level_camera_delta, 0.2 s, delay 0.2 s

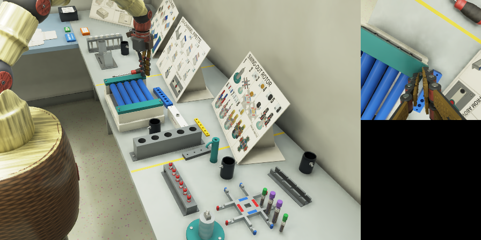R -150 762 1431, 0 100 0, 57 0 82, 7. Base. Camera 886, 2 59 81, 100 -3 0

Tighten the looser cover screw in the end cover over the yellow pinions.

R499500499500539500493 B500500500
